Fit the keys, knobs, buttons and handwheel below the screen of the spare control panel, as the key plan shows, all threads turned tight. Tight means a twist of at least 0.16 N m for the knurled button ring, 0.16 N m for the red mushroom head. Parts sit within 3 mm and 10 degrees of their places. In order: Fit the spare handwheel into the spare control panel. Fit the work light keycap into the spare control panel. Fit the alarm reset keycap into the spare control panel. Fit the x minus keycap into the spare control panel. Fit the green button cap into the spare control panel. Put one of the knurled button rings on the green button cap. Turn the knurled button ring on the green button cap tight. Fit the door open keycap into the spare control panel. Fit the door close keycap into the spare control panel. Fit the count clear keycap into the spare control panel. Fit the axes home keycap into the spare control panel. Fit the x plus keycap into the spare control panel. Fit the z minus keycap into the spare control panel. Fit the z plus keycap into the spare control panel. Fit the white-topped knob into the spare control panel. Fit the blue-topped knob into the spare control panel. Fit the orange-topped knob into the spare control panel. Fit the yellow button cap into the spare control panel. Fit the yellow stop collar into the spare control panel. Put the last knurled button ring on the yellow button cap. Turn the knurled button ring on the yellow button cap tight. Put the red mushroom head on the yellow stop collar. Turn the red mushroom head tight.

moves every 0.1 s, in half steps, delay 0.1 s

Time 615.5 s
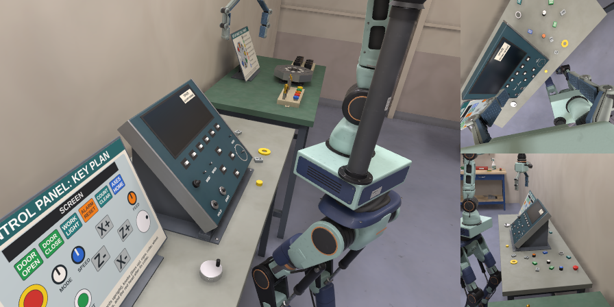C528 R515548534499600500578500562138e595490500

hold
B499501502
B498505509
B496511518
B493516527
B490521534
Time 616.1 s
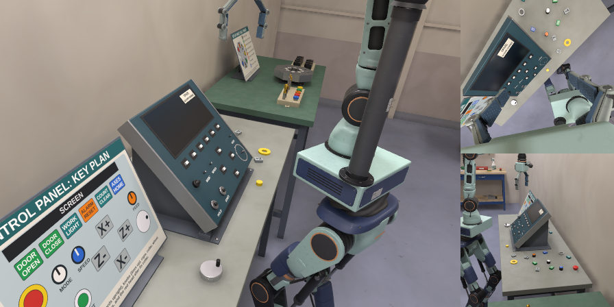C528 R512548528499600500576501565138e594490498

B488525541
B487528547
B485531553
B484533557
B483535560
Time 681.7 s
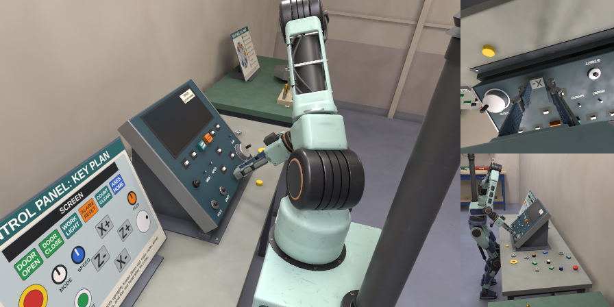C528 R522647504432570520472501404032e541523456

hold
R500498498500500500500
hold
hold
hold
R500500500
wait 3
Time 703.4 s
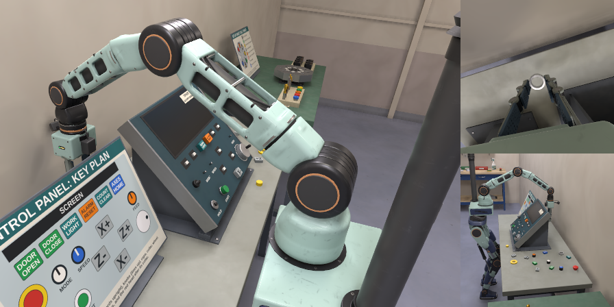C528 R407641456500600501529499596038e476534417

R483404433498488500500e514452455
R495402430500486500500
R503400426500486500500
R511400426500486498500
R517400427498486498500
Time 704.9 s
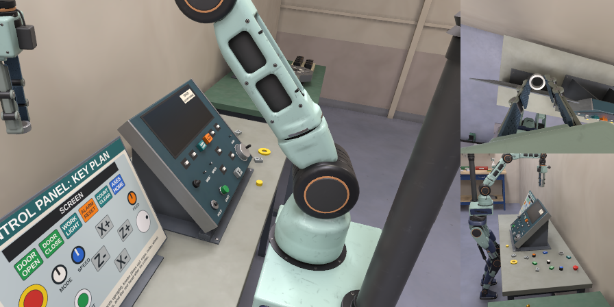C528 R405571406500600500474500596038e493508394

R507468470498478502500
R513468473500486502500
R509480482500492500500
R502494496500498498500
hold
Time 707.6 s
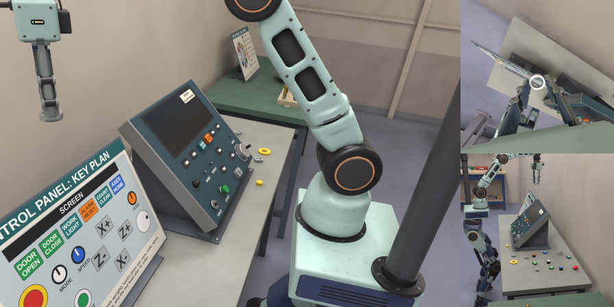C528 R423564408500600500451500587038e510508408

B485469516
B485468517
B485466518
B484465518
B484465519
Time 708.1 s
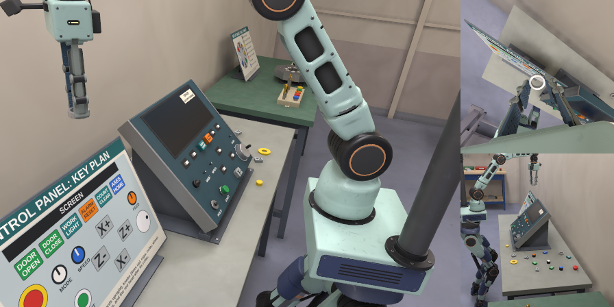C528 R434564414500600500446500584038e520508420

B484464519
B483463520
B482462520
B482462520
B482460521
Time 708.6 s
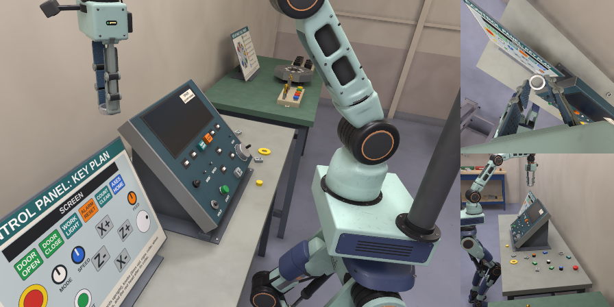C528 R447564423500600500439500579038e534508437

B482460521
B482460521
B482459521
B482459522
B482459522
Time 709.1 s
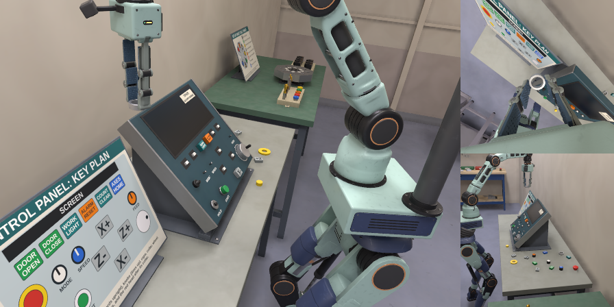C528 R459564432500600500433500575038e543508450

B481459522
B481459521
B481459521
B481459522
B482459521
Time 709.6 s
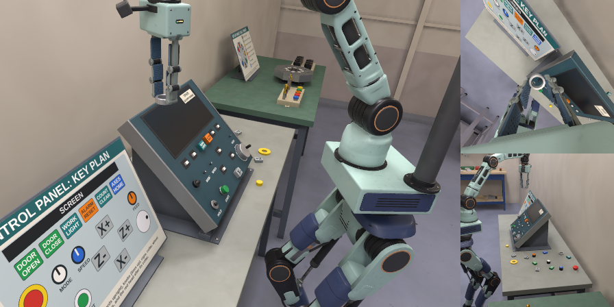C528 R471564442500600500428500569038e553508468

B482460521
B482461521
B482461521
B483462520
B483463519
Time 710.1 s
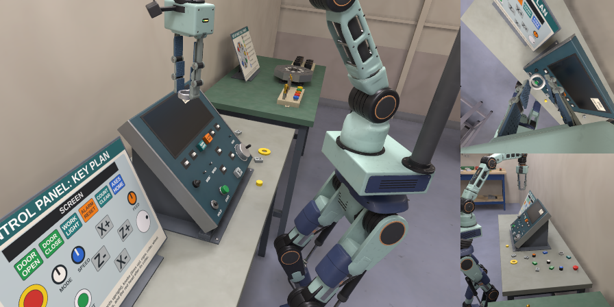C528 R482564454500600500422500563038e562508486

B484464519
B484465519
B484465518
B484466517
B485468517
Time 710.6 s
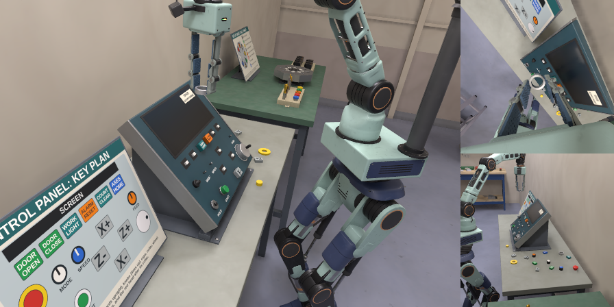C528 R490564465500600500418500557038e568508503

B486469517
B487470516
B487471515
B487473514
B488475513
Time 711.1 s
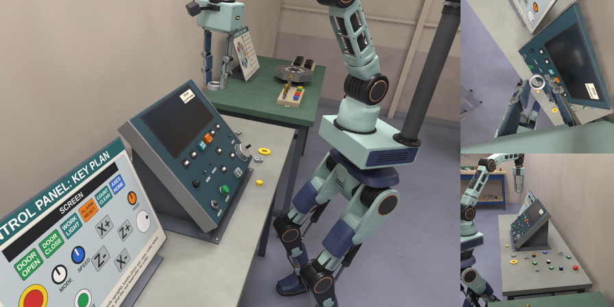C528 R498564476500600500414500551038e574508521

B489477512
B490477512
B491479511
B491481510
B492483509
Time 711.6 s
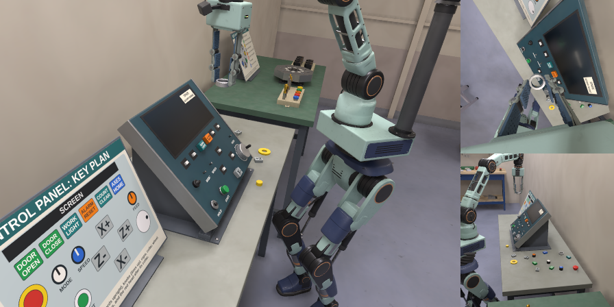C528 R502564483500600500412500548038e575508529

B493485508
B494486508
B494488506
B495490505
B496492504
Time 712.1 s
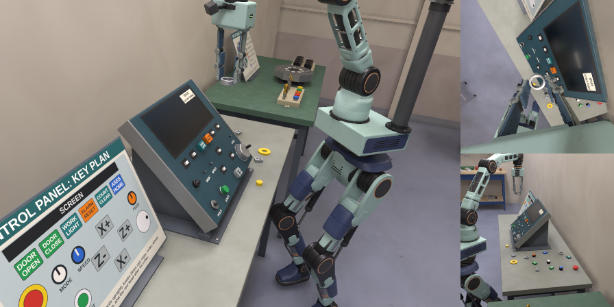C528 R505564489500600500411500545038e577508538

B497494503
B498496502
hold
hold
hold
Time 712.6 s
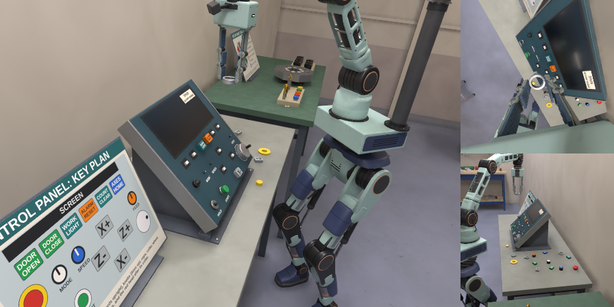C528 R506564491500600500410500544038e578508539

R500482500
R500466500500496502500
R500476498502482504500
R502498496504468506500
R506528490506450510500
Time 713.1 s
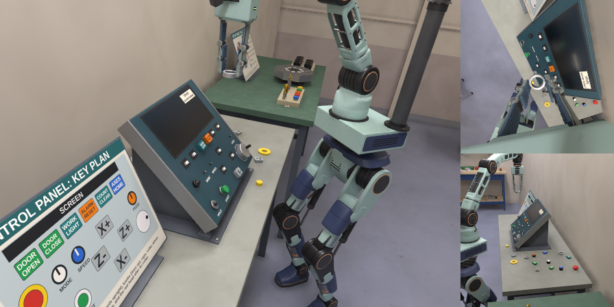C528 R506560490499600500408499539038e577508539

R511552486507434514500
R515568481513420517500
R517574479517412517500
R519572477521410515500
R519566479523412515500
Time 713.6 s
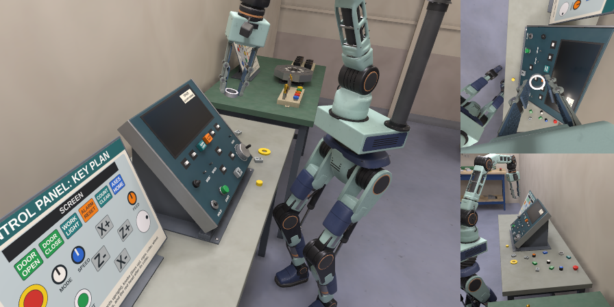C528 R509574486484599505404486474038e585503541

R517566477529410513500
R517564479533410513500
R515562481536414511500
R515564481538414510500
R513568479542416508500
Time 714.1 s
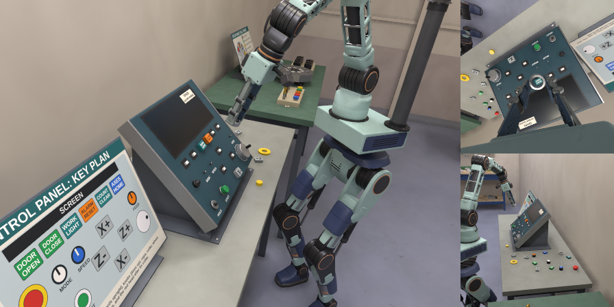C528 R514592480464593511458495409038e589502539

R513572477546418508500
R515578479550418508500
R519582479552422506500
R523586475556424504500
R523584471558426504500
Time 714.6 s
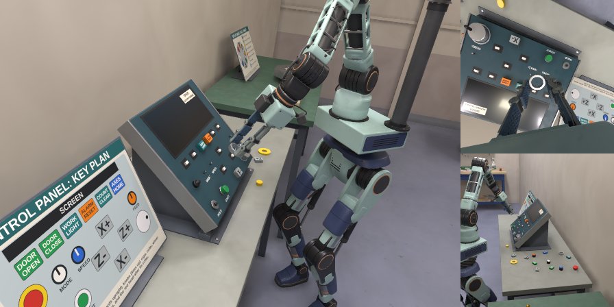C528 R518615474445582517537542417038e587510526

R521574475554434504500
R519566481550442502500
R509550486542456502500
R496536494532468501500
R482530503516484501500
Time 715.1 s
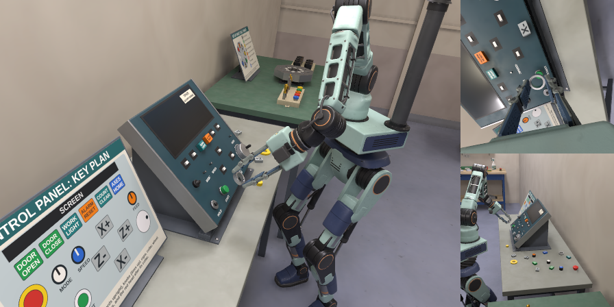C528 R522633468433571520566570474038e586521513

R476528507504494500500
R482518505
hold
R500500500500500500500
R500500500
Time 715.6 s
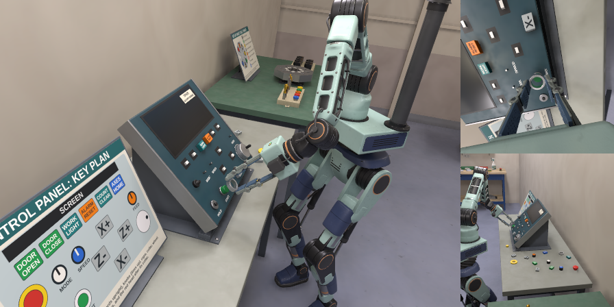C528 R518637469432570520567571480038e584523512

hold
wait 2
R498502500500500498500
R498504500498500498500
R496506502498500498500
R494508502
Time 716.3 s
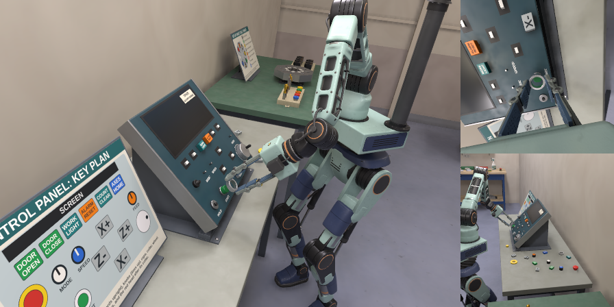C528 R518638469432571520568571480038e583523512

R492508504
R490508504
R492508504
R492508502
R492508502
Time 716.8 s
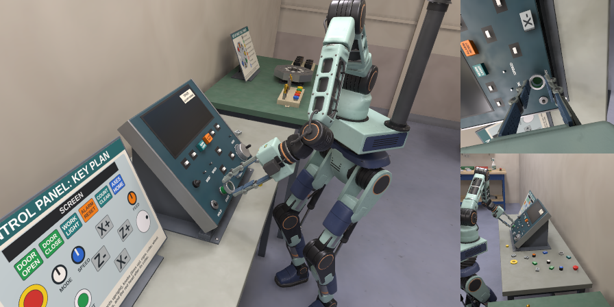C528 R516640470433571520568570480038e582525511

R492508502
R494508502
R494508502
R492508502
R492508504
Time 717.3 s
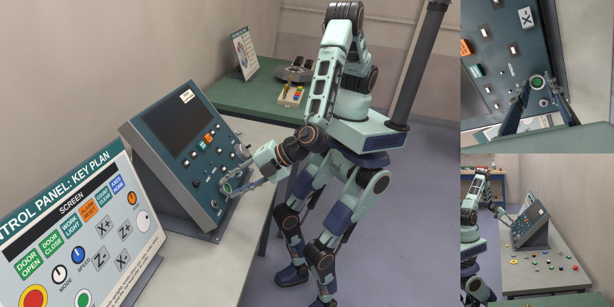C528 R514642470433571520568570480038e581526511

R494508504
R494508502
R500500500
hold
hold
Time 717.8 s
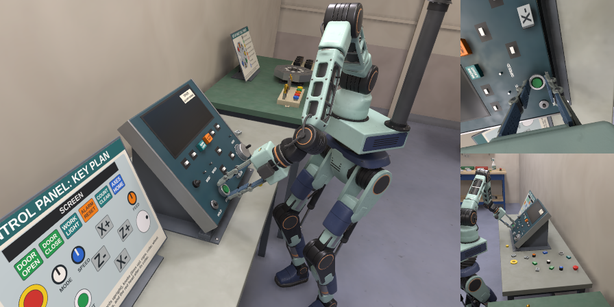C528 R513643471433571520568570480038e580527511

hold
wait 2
R500502502478524507500
R500502502455548514500
R498502502439566520500
R498502502429576521500
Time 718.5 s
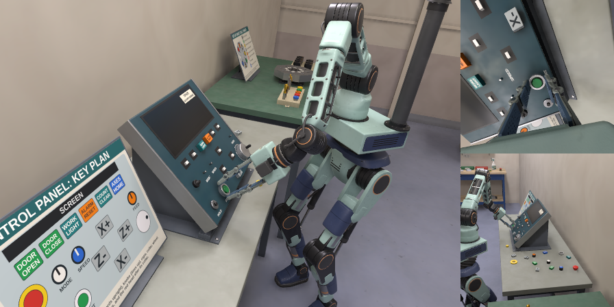C528 R513643471433571519559568457038e581527510

R498502502423582523500
R500502500423582523500
R500502500423584525500
R498502500423582523500
R498502500423584523500
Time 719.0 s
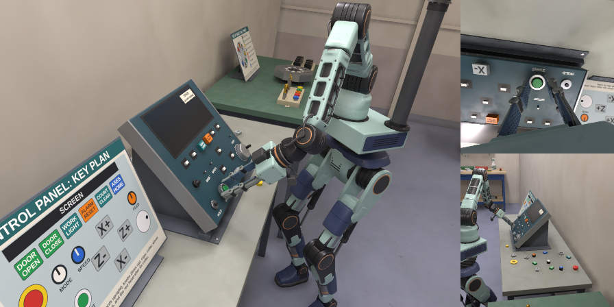C528 R513643471432571519492519402038e585526508

R498502500423584523500
R498502500423584525500
R498502500423580523500
R498502500423582523500
R498502500421584523500
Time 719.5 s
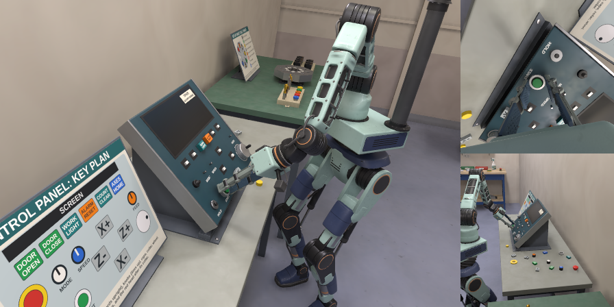C528 R513644471432571520429444458038e591527504

R498502500423582523500
R498500500423580525500
R498500500421582525500
R498500500423582523500
R498500500423582525500
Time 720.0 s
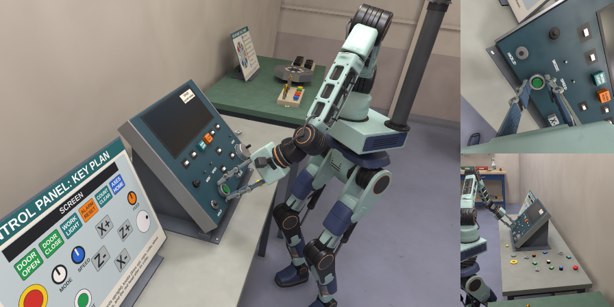C528 R513644471433571520444433549038e596527501

R498500500421582525500
R498500500421582525500e527506487
R496500502423582525500
R496498502423582525500
R496498502425582525500
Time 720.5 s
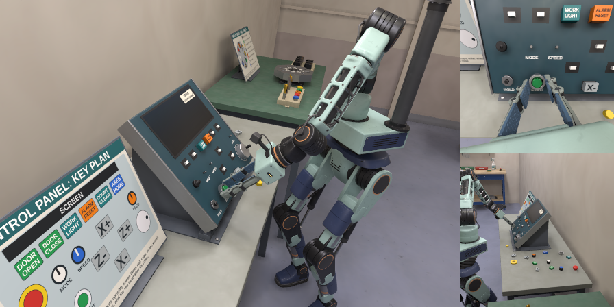C528 R513644471433572519517489598038e604529497

R498498502425582525500
R498498502425580525500
R498498502433572521500e549530474
R498498502447558518500e555538472
R498498502469534513500
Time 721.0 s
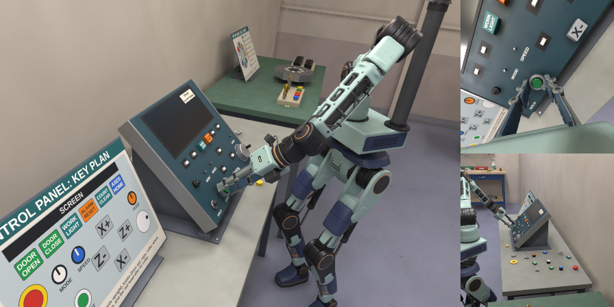C528 R513644471433572519571553546038e614534492

hold
hold
hold
R500500500500500500500
hold
hold
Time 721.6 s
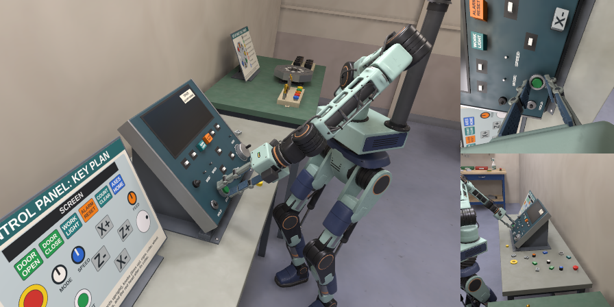C528 R513644471433572519574562527038e618537490

hold
R500500500500500500500
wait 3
R500500500500500500513
hold
hold
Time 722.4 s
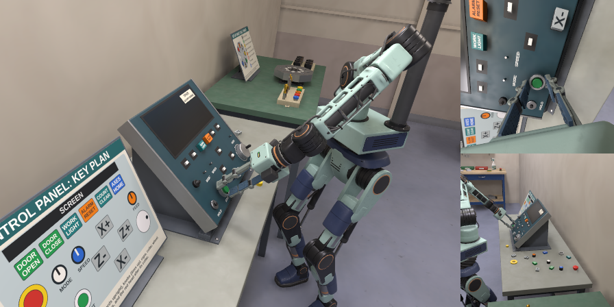C528 R513644471433572519574562526046e618537490

hold
R500500500506494498500
R500500500526472493500e504504498
R500500500549450488500
R502500500565434481500
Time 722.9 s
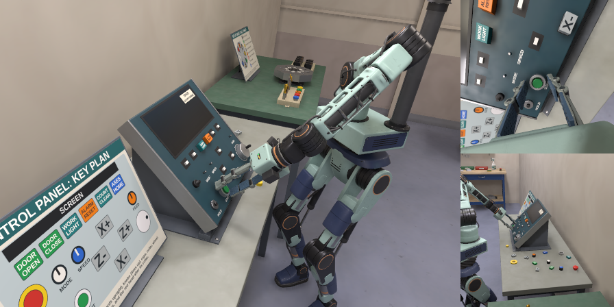C528 R513644471433571520571555544051e618538490

R500500500575422477500
R498500500577418477500
R500502500579416475500
R500500500579418475500
R500500500579418475500
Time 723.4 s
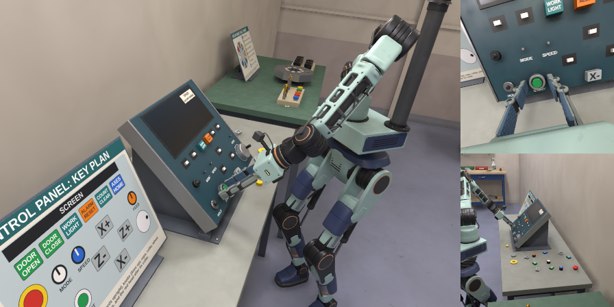C528 R513644471432571520509481598051e609532494

R500500500579418475500
R500500500579416475500
R500500500577418475500
R500500500579418475500
R500502500579418477500
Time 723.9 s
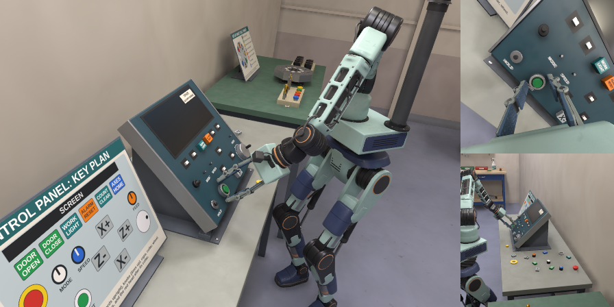C528 R513644471433571520444433549051e601529499

R500502500579416475500
R500500500579416475500
R498500500579418475500
R500502500579418477500
R500500500579416477500
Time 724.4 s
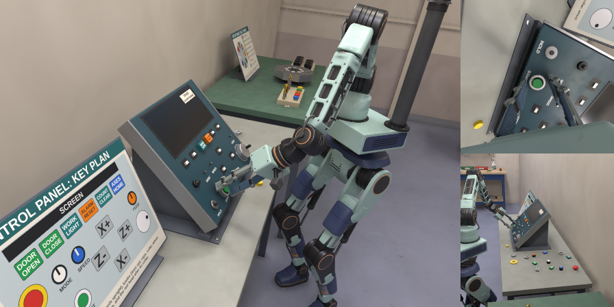C528 R513644471433571520432451445051e593527503

R500500500577418475500
R500500502579418475500
R500500500579418475500
R500500500579418477500
R500500500577416477500
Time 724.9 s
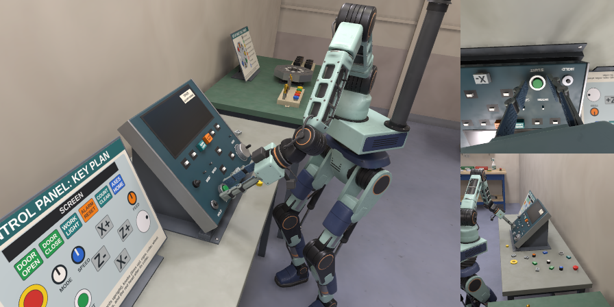C528 R513644471433571520495523403051e587527506

R500500500579416475500
R500500500579418475500
R500500500579416475500
R498500502577418477500
R500500500575420477500e475502515
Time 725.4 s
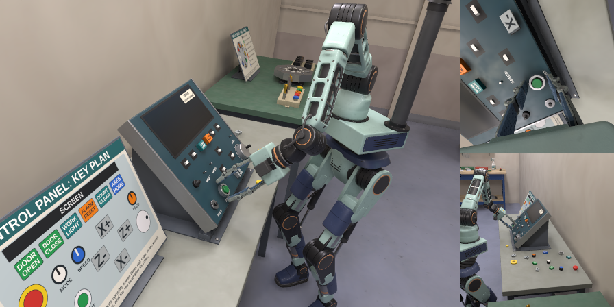C528 R513644471433571520564570467051e583527509

R500500500569428479500
R498500500555444484478
R500500498528468491500
R500500500508490496500
hold
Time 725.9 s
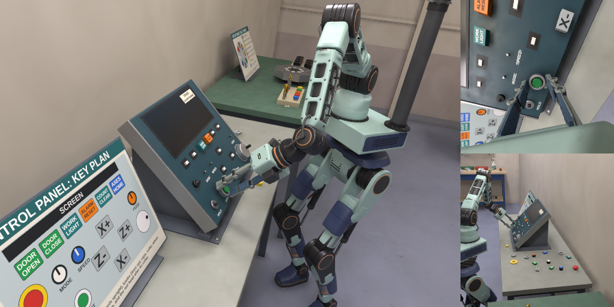C528 R513644471433571519573559534039e579527511

hold
hold
hold
hold
R500500502478524507500
R500500502453550514500
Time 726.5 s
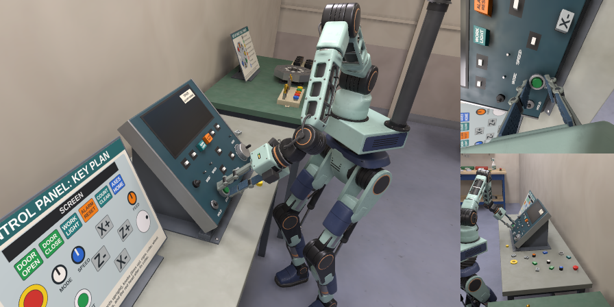C528 R513644471433571519573561531038e579527511

R500500502437568519500
R500502502427580523500
R500502502423582523500
R500502502423582523500
R502502502421586525500
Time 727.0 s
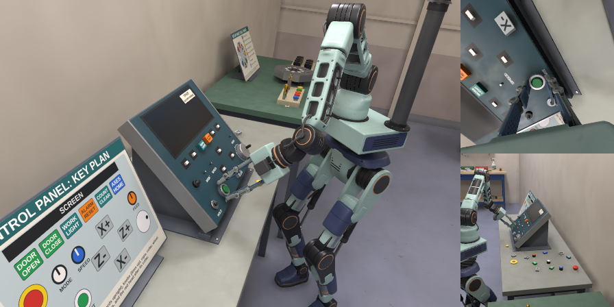C528 R512644471432571519551564442038e582527510

R502502502421584523500
R502502500421584523500
R502502500421586525500
R502502500421584525500
R502502500421584523500
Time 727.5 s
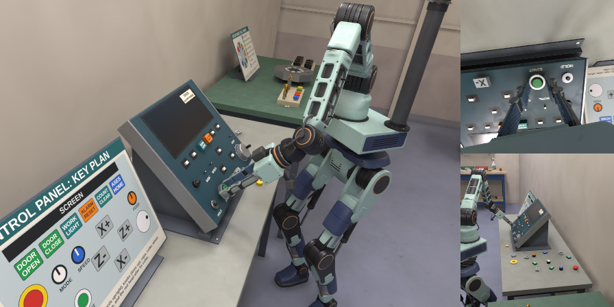C528 R512644471432571519475502403038e586527507

R502502500421584523500
R502502500421584523500
R500502500421584523500e512502491
R500502498421584523500
R500502498423582523500
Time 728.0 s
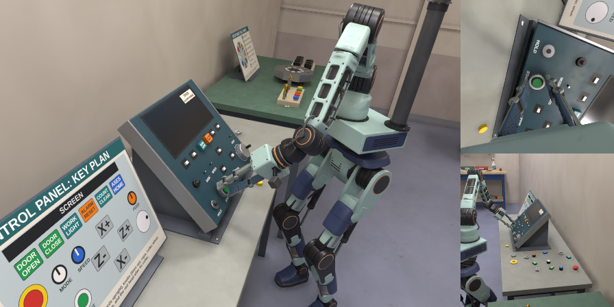C528 R512644471432571520427438472038e591527504

R500502498421582523500
R500502498421582523500
R500502500419584525500
R500500500419584525500
R500500500419584525500
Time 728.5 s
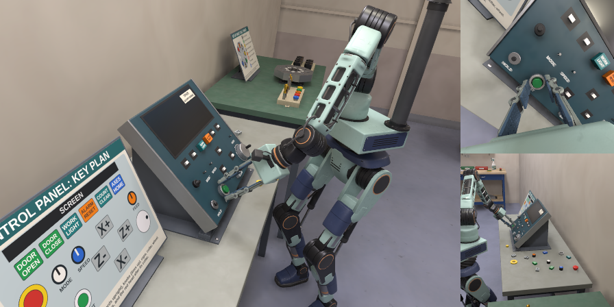C528 R513644471432571520460442571038e598528500

R500500500421584525500
R500500500421582523500
R500500500421582525500
R500500500421584525500
R500500500421584525500
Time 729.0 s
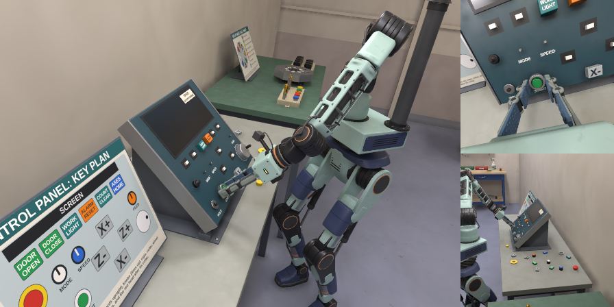C528 R513644471433571519538511592038e607531495

R500500502423582523500
R500500502433572521500e545530478
R502500502447558518500e553538474
R502500500470534511500
hold
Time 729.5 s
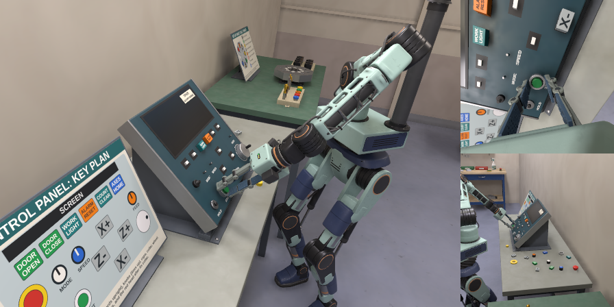C528 R513645471432571519573562528038e619539489

hold
R500498502502500500513
hold
hold
hold
